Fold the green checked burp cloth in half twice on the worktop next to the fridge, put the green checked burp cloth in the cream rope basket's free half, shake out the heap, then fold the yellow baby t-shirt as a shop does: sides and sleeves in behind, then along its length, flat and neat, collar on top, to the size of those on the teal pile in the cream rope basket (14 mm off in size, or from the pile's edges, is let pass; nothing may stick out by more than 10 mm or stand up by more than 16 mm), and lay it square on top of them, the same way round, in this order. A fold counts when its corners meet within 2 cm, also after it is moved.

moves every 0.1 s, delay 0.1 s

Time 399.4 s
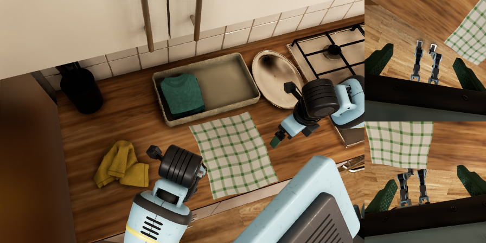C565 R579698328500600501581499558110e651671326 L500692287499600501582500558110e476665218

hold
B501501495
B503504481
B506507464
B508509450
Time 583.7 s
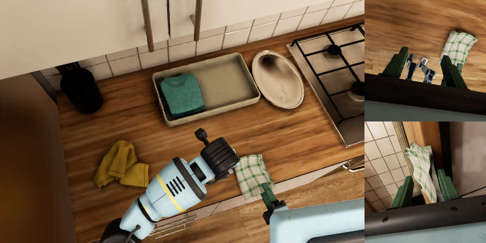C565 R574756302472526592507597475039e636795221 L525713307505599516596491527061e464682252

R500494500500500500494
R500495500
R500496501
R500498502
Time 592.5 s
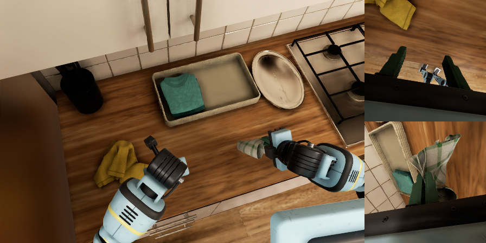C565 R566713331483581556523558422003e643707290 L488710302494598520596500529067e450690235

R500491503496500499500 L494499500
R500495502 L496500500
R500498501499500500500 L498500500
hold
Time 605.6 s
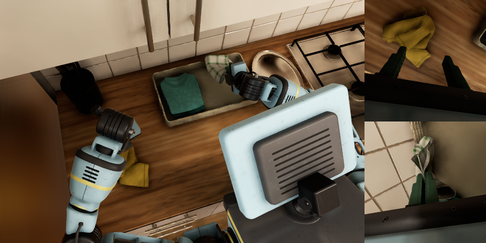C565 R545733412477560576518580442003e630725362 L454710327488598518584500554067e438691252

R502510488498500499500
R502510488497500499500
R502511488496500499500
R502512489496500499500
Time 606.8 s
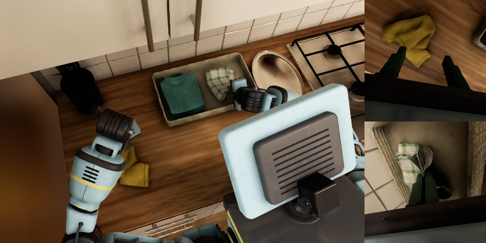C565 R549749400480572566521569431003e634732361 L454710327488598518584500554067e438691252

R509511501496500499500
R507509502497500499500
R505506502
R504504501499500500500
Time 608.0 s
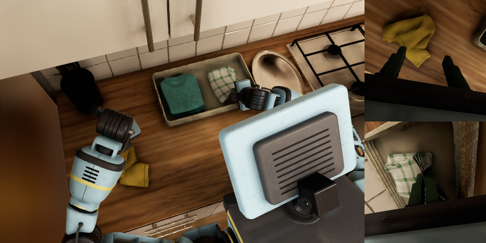C565 R554754401481576562522565427004e638735361 L454710327488598518584500554067e438691252

R499496502498500499503
R500498498495500499500
R501499495493500498503
R502499495492501497500
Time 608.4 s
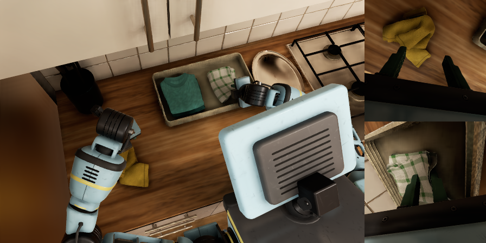C565 R554753402482579558523561424021e637734361 L454710327488598518584500554067e438691252

R501499495492500498500e495493501
R501498496494500498500
R501497498495500498503
R500496499495500499500
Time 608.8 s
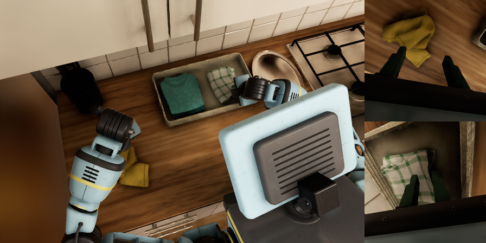C565 R554753400485586549525552418024e635731361 L454710327488598518584500554067e438691252

R500494499496500499500
R500492499496500499500
R501491499496500499504
R501489498497500499500
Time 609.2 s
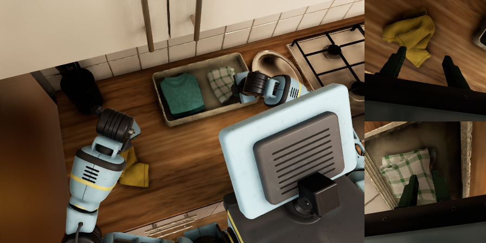C565 R554750400487589543526545415027e632729362 L454710327488598518584500554067e438691252

R501485497498500499505
R502479495497500499500
R502475493496500499504
R503474493496499498500e497481502
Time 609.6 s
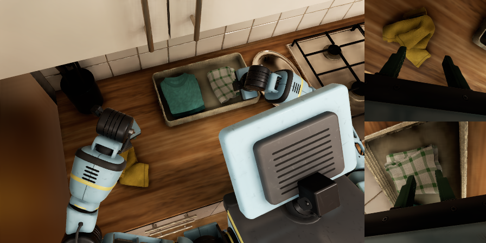C565 R555743398488591539526541413036e631725362 L454710327488598518584500554067e438691252

R504476493497497498503e502478502
R506478494498493497500e506475502
R508479494498489495500e510474501
R511481495498488494500e512475500
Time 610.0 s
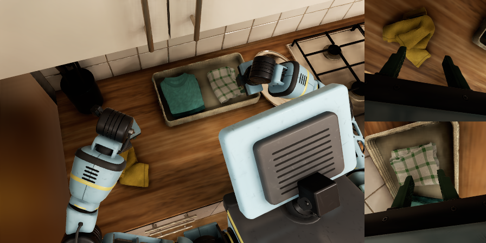C565 R557733395489593535533536413043e631716363 L454710327488598518584500554067e438691252

R513481495499487495504e514476500
R516483495499487495500e517476499
R518485496498488495500e518477498
R517485497499489495500e516480498
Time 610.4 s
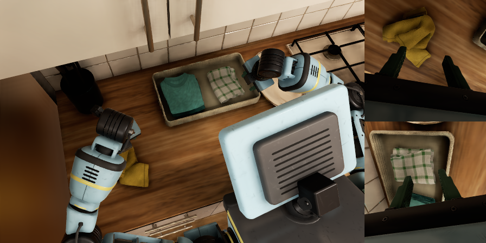C565 R563725393491595531552531420047e637705363 L454710327488598518584500554067e438691252

R516491497499490496503e514485497
R512492498499492497500e513487497
R509495498499495498500e507490498
Re503494499
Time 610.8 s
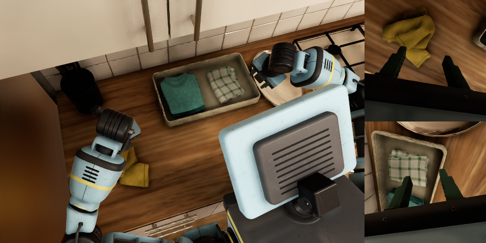C565 R569720391493596529565526429050e643698362 L454710327488598518584500554067e438691252

R501499500
hold
hold
R499500502500496499500e502493498
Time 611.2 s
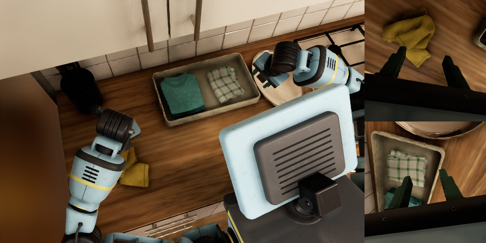C565 R570719391493596528567525430050e645696361 L454710327488598518584500554067e438690251

R499500503501491498500e503488497
R499500505501487497500
R498500507502484496500
R497501508502484496500
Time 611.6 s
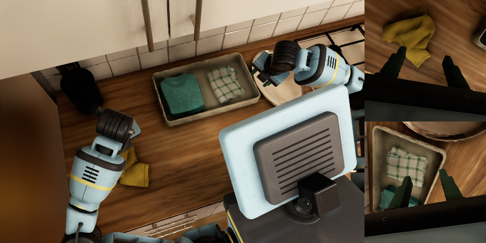C565 R570719392492596528575524439050e645693361 L454710327488598518584500554067e438691252

R497501507502483496503
R497501507502483496500
R498501507501483496500
R497501507501483496500
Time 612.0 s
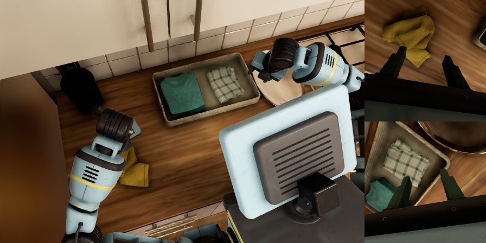C565 R569720395491595529588521458053e644694361 L454710327488598518584500554067e438691252

R497502508502483496500
R497502508502484496500
R497502508502484496500
R497502508502483496500e497499500
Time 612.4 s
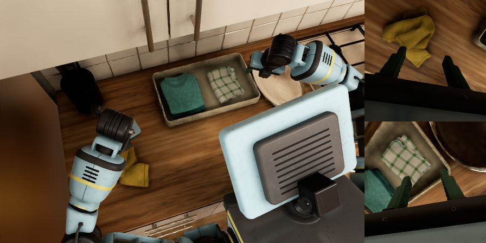C565 R568720399490595529598515486053e643695361 L454710327488598518584500554067e438691252

R497502508502483496500e499497499
R497501508502483496500
R497502507502483496503
R497503508502483496500
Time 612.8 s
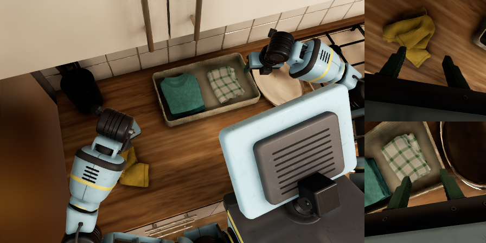C565 R566721403488595529599509512053e641694361 L454710327488598518584500554067e438691252

R497503508501483496500
R497502508501483496500
R496502508502483497500
R496503509504483498500
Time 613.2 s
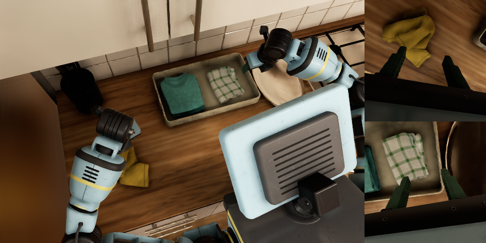C565 R565722406487595527593502538056e639695361 L454710327488598518584500554067e438691252

R496504509505484500500
R495504509505484501500
R495504509505483501500
R495504509506483501500
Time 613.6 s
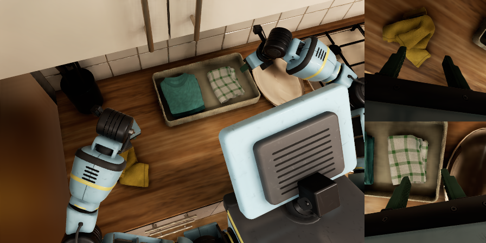C565 R563724409482594529582498557056e639697362 L454710327488598518584500554067e438691252

R495505509506484501500e504504501
R494506509505484501500e503505501
R494506510505483502500e504507501
R494507509505483502500
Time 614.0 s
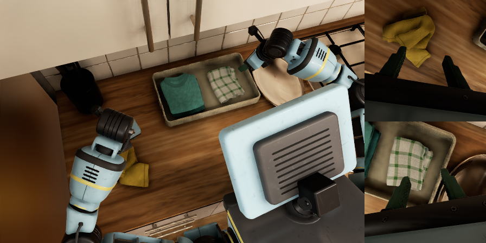C565 R560726414472591531563493578056e641700362 L454710327488598518584500554067e438691252

R494508509505484501503
R494507509505484501500
R494508509505483501500
R494509509506483501500
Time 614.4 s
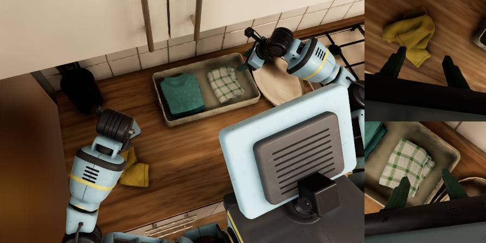C565 R558729418462588529541487590059e642703363 L454710327488598518584500554067e438691252

R493509508506483501500
R493509509505484501500
R493509509505484501500
R495508508505485501500
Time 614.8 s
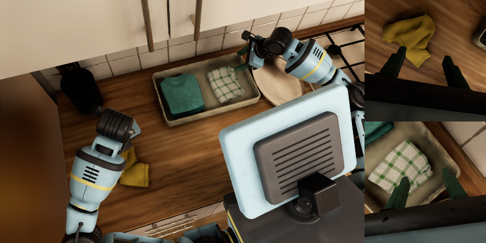C565 R555733422454585526517480596059e640708363 L454710327488598518584500554067e438691252

R496507507504487501500
R496505505503490501500
R497504503502493500500
hold
